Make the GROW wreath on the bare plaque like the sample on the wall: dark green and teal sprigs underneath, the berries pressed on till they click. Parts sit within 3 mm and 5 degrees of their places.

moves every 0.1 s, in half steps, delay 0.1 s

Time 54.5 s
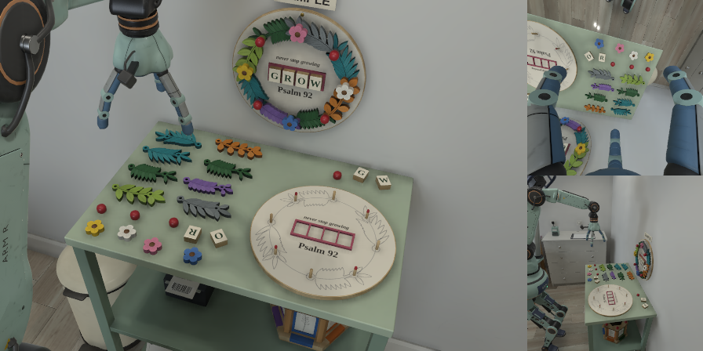C542 R456624429500600500417500556142t500418647i571541647m429541647e442547344

hold
B504499505
B513496519
B524492537
B535489552
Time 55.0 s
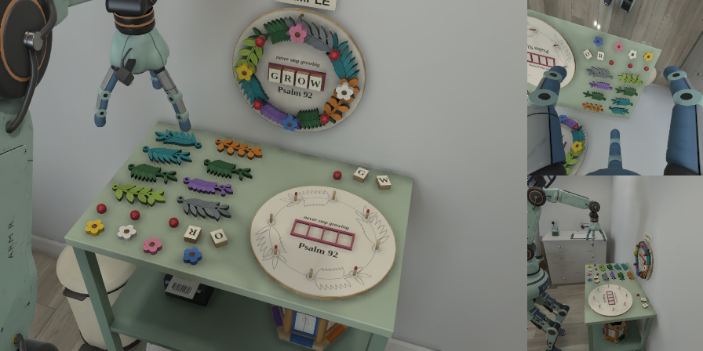C542 R454624431500600500415500553142t500418647i571541647m429541647e443547346

B541487560
B542487561
B538488557
B530491546
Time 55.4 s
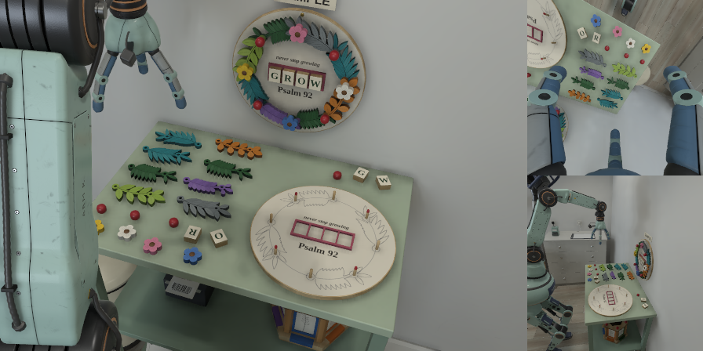C542 R448624446500600500407500537142t500418647i571541647m429541647e451547358

B519494530
B508497513
hold
hold
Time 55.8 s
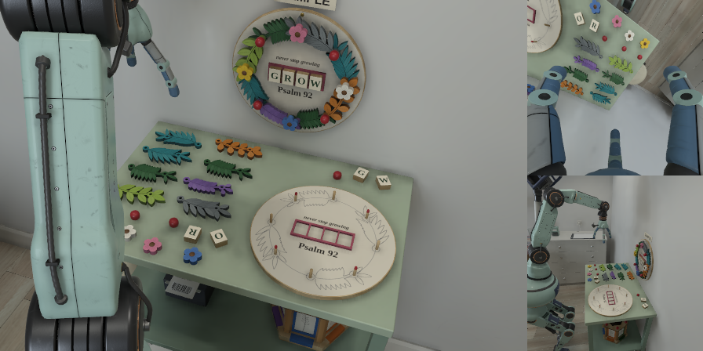C542 R444624451500600499404500529142t500418647i571541647m429541647e455547366

hold
hold
hold
hold
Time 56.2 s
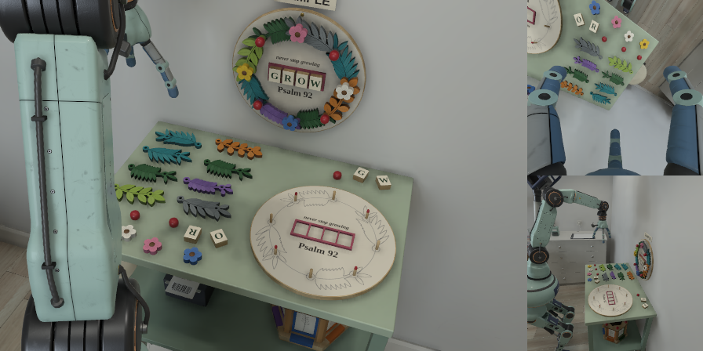C542 R444624451500600500405500530142t500418647i571541647m429541647e455547365

R505508503500504500500t500505500i495497500m505497500
R511516509500508500500t500512500i490494500m510494500
R514522512500510500500i490494500m510494500
R517524514500510500500t500510499i491495499m509495499
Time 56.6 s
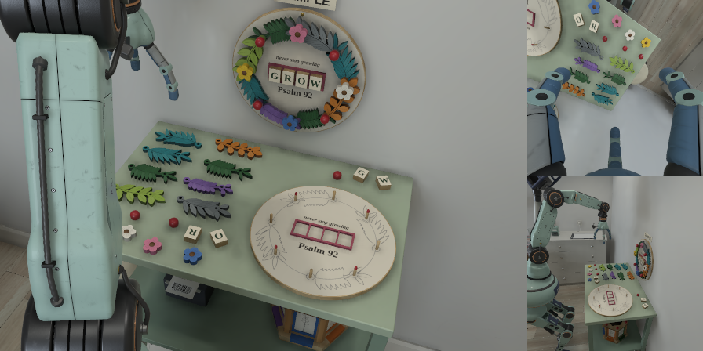C542 R445626452500600500406500533131t500426647i564537647m436537647e455547366

R522532517500514500500t500506500i491495500m509495500
R528542520500518500500t500506500i490495500m510495500
R530546524500520500500t500505500i490494500m510494500
R532548525501522498500t500506500i490494500m510494500
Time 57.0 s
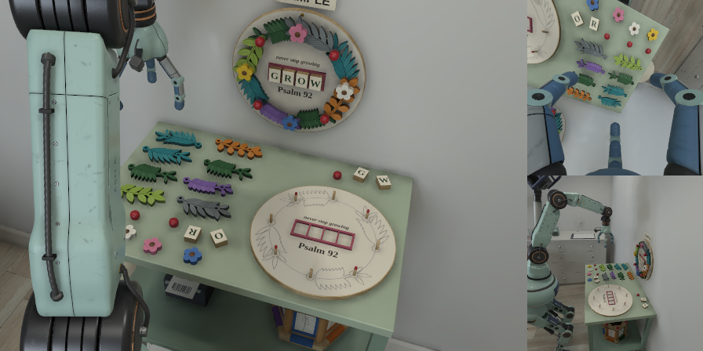C542 R450634456499600499410500544108t500435647i553531647m447531647e456549371

R532550525501522498500t500507500i490494500m510494500
R533550523500522500500t500508500i490494500m510494500
R534552526502522501500t500509500i490494500m510494500
R534552526503522499500t500509500i496498500m504498500
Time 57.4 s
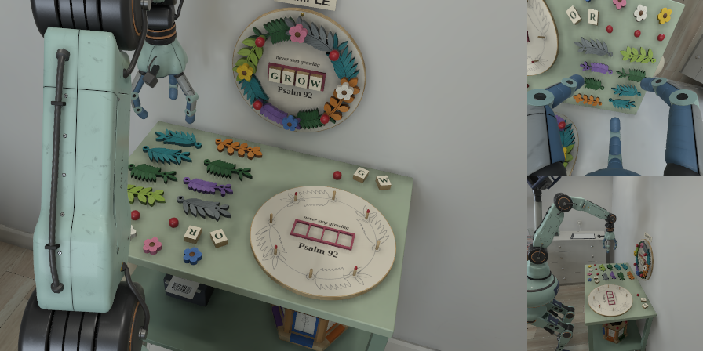C542 R458645461500600499419500559085t500444647i541524647m459524647e458553379

R531552522501520498500t500509500i496497500m505497500
R533554523500520500500t500509500i497498500
R532554525500520500500t500502500i494497499m505497499
R530554524501520498500t500510498i484491496m515491496
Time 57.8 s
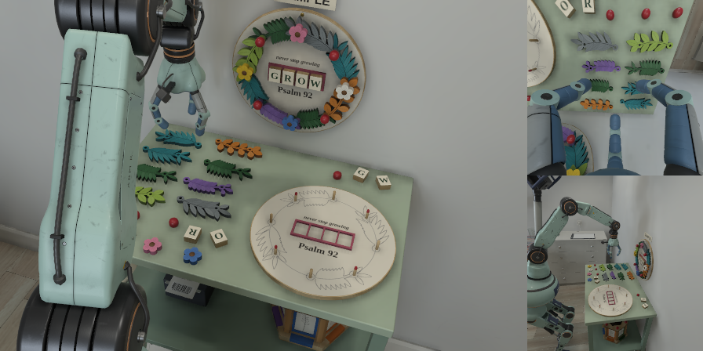C542 R465657467500600500430500571069t500455647i536521647m464521647e460559386

R528554523501520498500t500503499i496498499m504498499
R528554523500520500500t500513498i489494497m511494497
R529554521502520501500t500500501i508505502m492505502
R528554520503518499500
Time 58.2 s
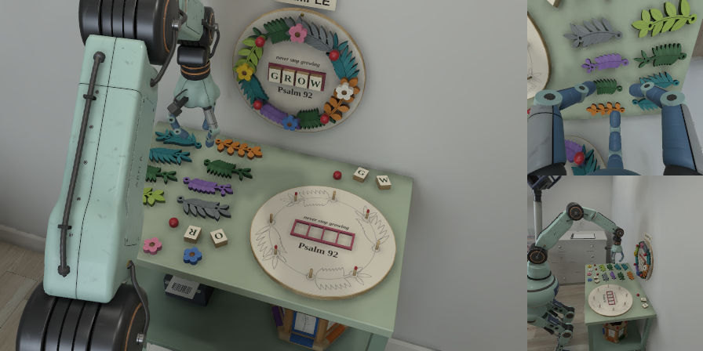C542 R471669472500600499442500581049t500463645i526515644m474515644e463566394

R526556519501516498500m491505502
R524558518500516500500
R521556516500514500500
R517550514500512500500
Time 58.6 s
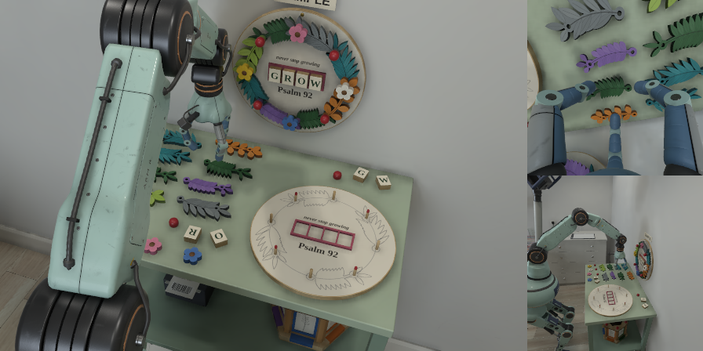C542 R477682476500600499452501588064t500460647i534520647m466520646e466574401

R513542510502510501500
R509536508503506499500
R505528503
R502522501500502500500
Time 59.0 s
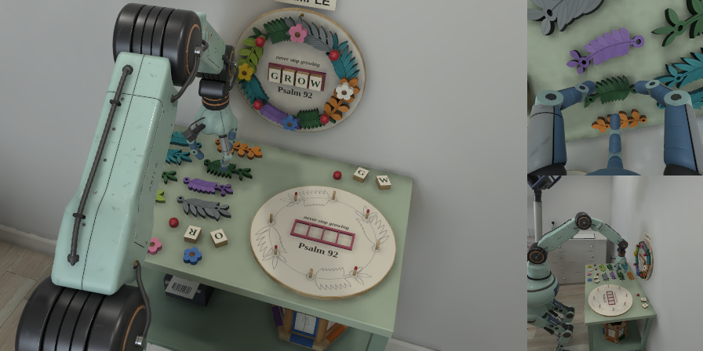C542 R480691478500600500458500591064t500460647i535520647m465520646e468581406

R502512501
hold
hold
hold
R500514500
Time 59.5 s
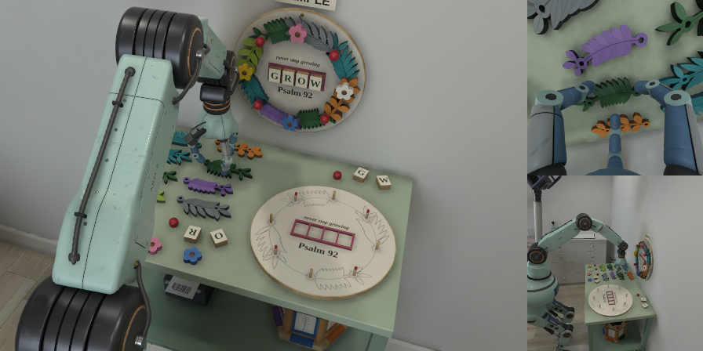C542 R480693478500600500459500591064t500460647i535520647m465520646e468582407

R500528500
R500532500
R500526500
R500514500
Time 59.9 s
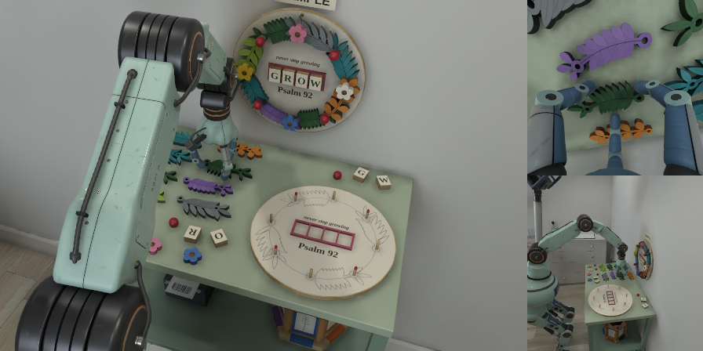C542 R480698478500600500459500591064t500460647i535520647m465520646e469585408

hold
hold
Rt500510500i491495500m508495500
Rt500503500i496498500m504498500
Rt500507498i491495498m509495498
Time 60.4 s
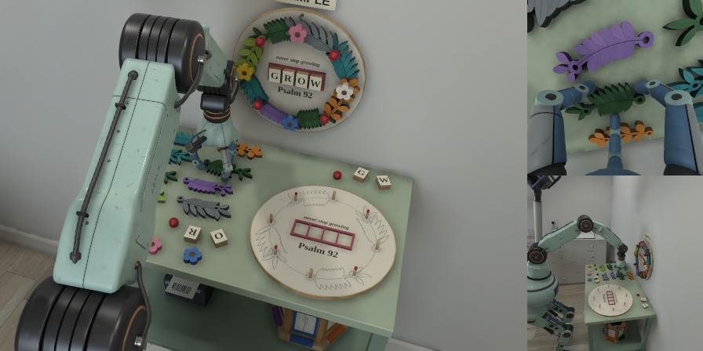C542 R480699479500600500459500591063t500460647i535520646m466520646e469585408

Rt500509498i489494497m511494497
hold
Ri491495498
hold
hold
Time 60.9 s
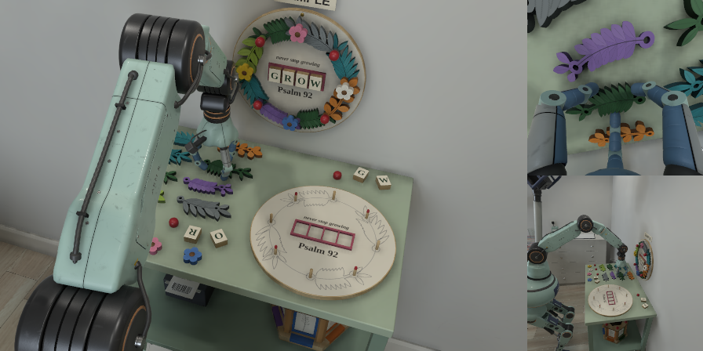C542 R480699478500600500459500591053t500465646i529517646m470517646e469586409

R498506499
R498502499
R498494499
R500478500
R511464485500498500500
R530460459500494500500
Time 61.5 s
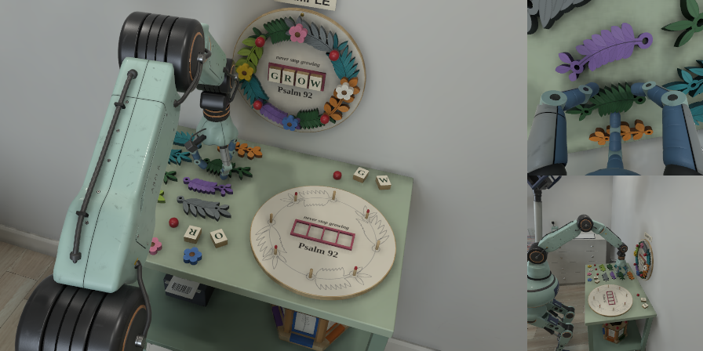C542 R480697478500600500459500591053t500465646i530517646m470517646e469584408

R545462436500490500500
R555470423500488500500
R558478418500488500500
R560482414498488499500
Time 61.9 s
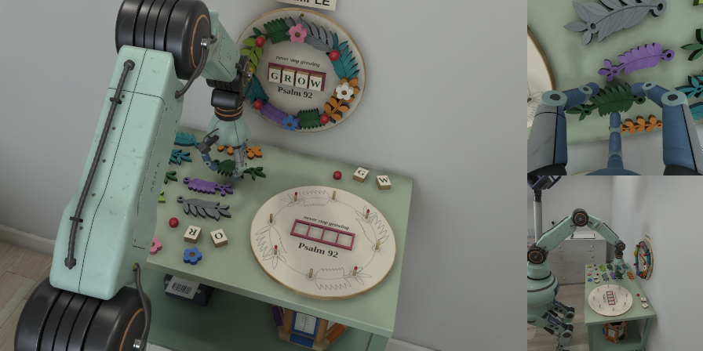C542 R489689466500600501452499588053t500465646i530517646m470517646e472573399

R560484414498486499500
R561486415498486499500
R560490417498488499500
R559492416498488499500t500507498m508494498
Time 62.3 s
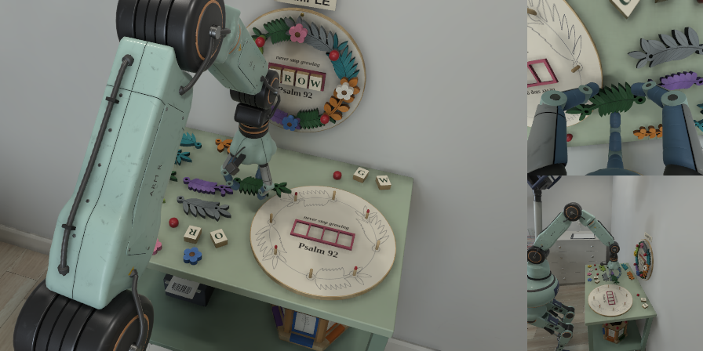C542 R502685447500600501444499583053t500465646i530517646m470517646e477564388

R560494414498486499500
R561494412498486499500
R562496413498488499500
R561498415497488501500
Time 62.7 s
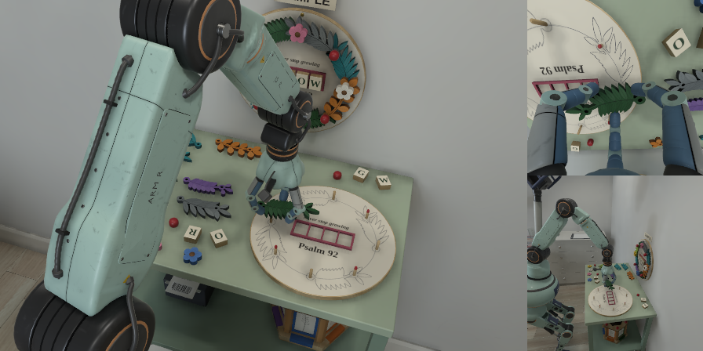C542 R516684428500600501436500577053t500465646i529517646m470517646e481558378

R561500415498486499500
R559504416498486499500
R557506419500488500500
R554510425500488500500
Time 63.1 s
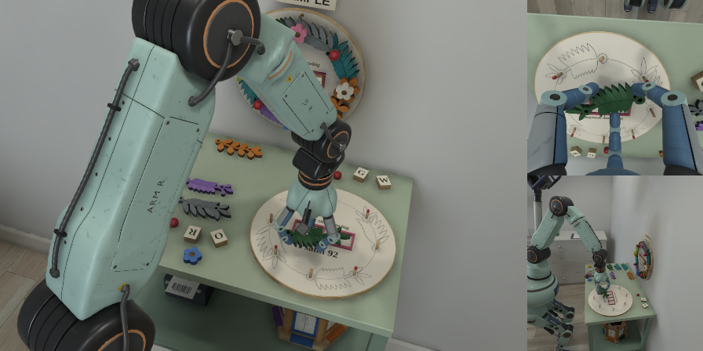C542 R529684409500600500428500570053t500465646i529517646m470517646e486556371

R543514439498490499500
R526520462
R512518484498498499500
hold
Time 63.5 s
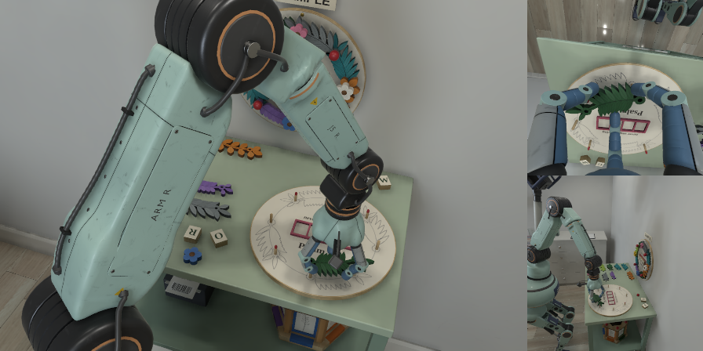C542 R539687396500600500424499565053t500465646i529517646m470517646e491557368

hold
hold
R499500502
R499502502501500498500
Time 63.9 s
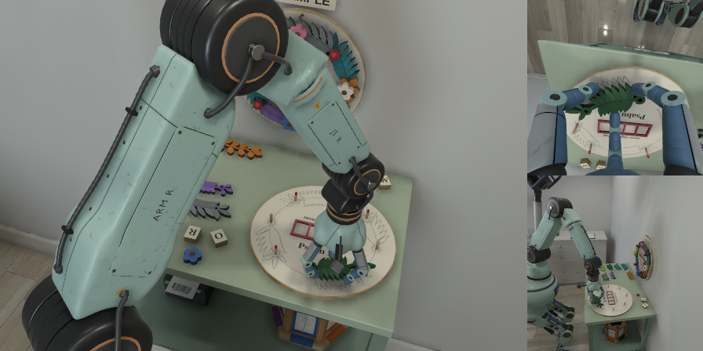C542 R539688396500600500423500564053t500465646i529517646m470517646e492557368

R499504502i493494498m509494497
R500506500
R500506500
R500506500
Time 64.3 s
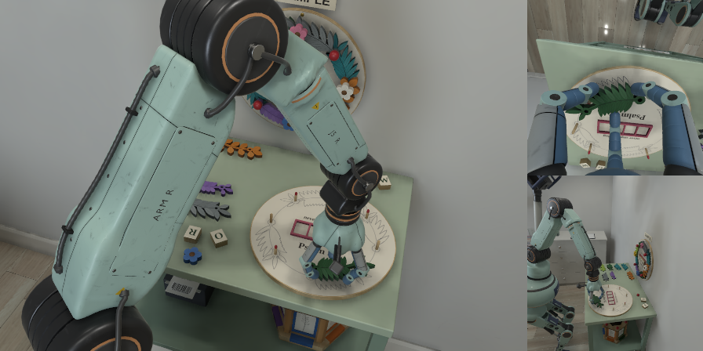C542 R539689396501600500423500564053t500465646i530517646m470517646e492558368

R500506500
R500506500
R500506500
hold
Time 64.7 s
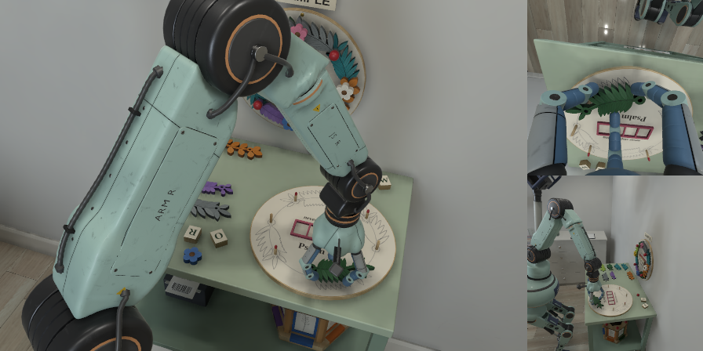C542 R539690396501600500423500564053t500465646i530517646m470517646e493558369

R500500500
hold
hold
R500504500
R500508500
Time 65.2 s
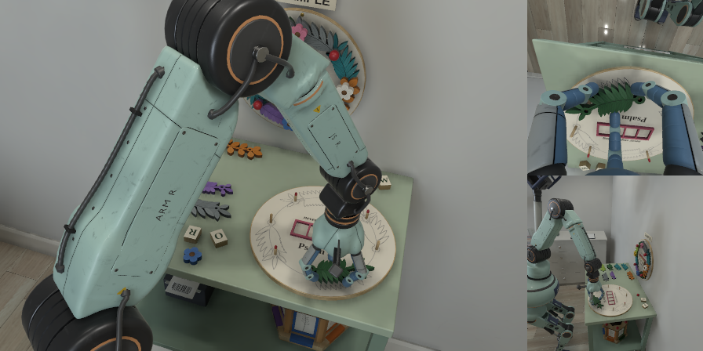C542 R539691396501600500423500564053t500465646i530517646m470517646e493558369

R500512500
R500514500
R500514500
R500514500
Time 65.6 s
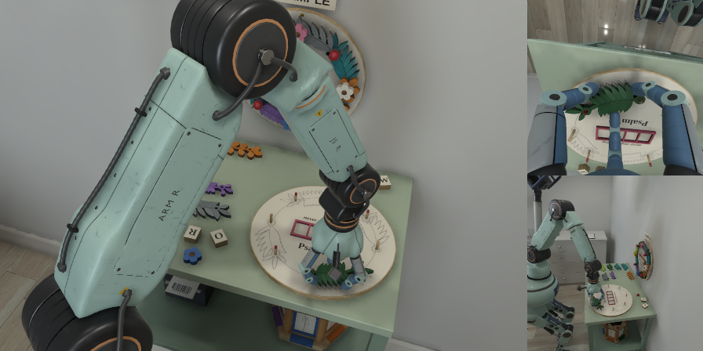C542 R539693396501600500423500564053t500465646i530517646m470517646e494560370

R500510500
R500508500
hold
hold
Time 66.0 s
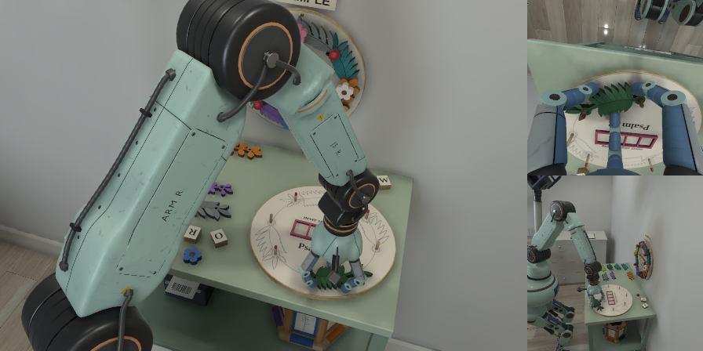C542 R539695396501600500424500564053t500465646i530517646m470517646e496561371

hold
Rt500504499i496498499m504497499
Rt500500499i499500500m501500500
Rt500498500i502501500m498501500
Rt500496500i504502500m496502500
Rt500496500i504502500
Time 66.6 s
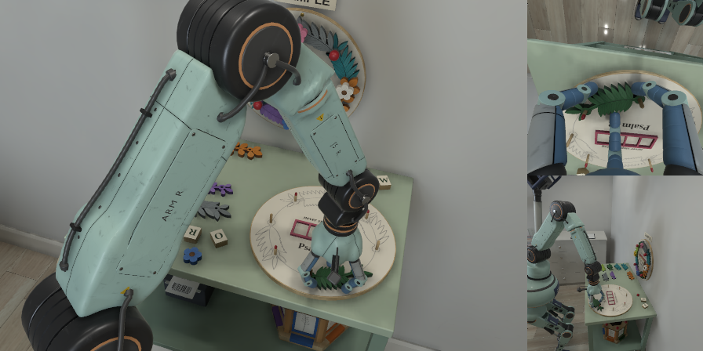C542 R539695396501600500423500564056t500463646i531517646m469518646e496561371

hold
Ri502501500m498501500
Ri502501500m499501500
R500490500m499501500
R500474500
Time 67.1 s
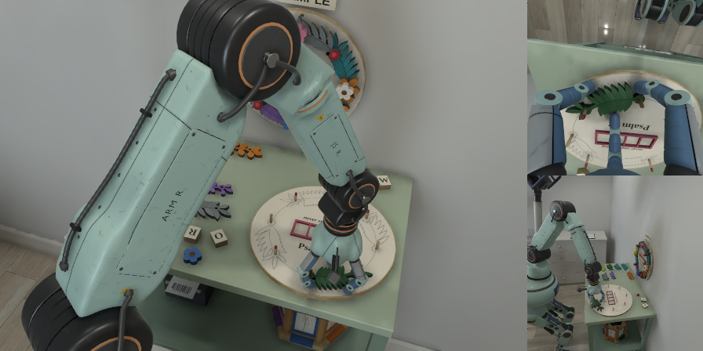C542 R539695396501600500423500564063t500459646i534519646m466519646e496561371

R489458512500502500500i501501501
R467446534500504500500
R445448554500504500500
R430464568500506500500
